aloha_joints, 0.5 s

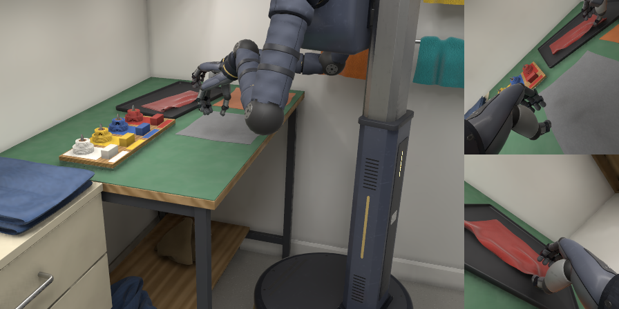R joints 19 14 -30 84 -10 -39 36, 647 -126 49, 42 4 -91, 90 9 42, 30, tips 15 24 125, 21 69 125, 4 69 125, -12 69 122, -28 71 109. L joints -6 31 -35 136 -8 -89 52, 364 163 87, 1 0 -100, -99 -13 -1, 29, tips 15 -25 124, 21 -69 125, 4 -69 125, -12 -69 122, -27 -72 109. Torso joints 776. Base. Camera -578 1457 596, 52 -76 -38, -83 -56 0
[-0.097, 0.541, -0.614, 2.377, -0.144, -1.545, 0.906, 0.30, 0.015, -0.025, 0.124, 0.021, -0.069, 0.125, 0.004, -0.069, 0.125, -0.012, -0.069, 0.122, -0.027, -0.072, 0.109, 0.335, 0.238, -0.520, 1.466, -0.181, -0.674, 0.627, 0.31, 0.015, 0.024, 0.125, 0.021, 0.069, 0.125, 0.004, 0.069, 0.125, -0.012, 0.069, 0.122, -0.028, 0.071, 0.109, 0.776, 0.000, 0.000, 0.000]

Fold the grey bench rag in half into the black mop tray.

[-0.097, 0.541, -0.614, 2.377, -0.145, -1.545, 0.907, 0.30, 0.015, -0.025, 0.124, 0.021, -0.069, 0.126, 0.004, -0.070, 0.126, -0.012, -0.069, 0.122, -0.027, -0.072, 0.109, 0.383, 0.274, -0.559, 1.620, -0.010, -0.964, 0.546, 0.30, 0.015, 0.025, 0.124, 0.021, 0.069, 0.125, 0.004, 0.069, 0.125, -0.012, 0.069, 0.122, -0.028, 0.071, 0.109, 0.776, 0.000, 0.000, 0.000]
